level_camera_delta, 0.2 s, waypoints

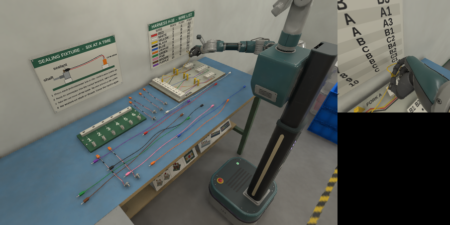R 147 692 1462, -70 71 11, 13 -3 99, 0, tips 18 36 106, 21 56 109, 6 45 63, -10 44 56, -22 42 51. Base. Camera 1608, -1 65 76, 100 1 0

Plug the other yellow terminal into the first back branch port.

R484545482500500500501t501511494i500490494m500500500r500499500l500500500 B500500500
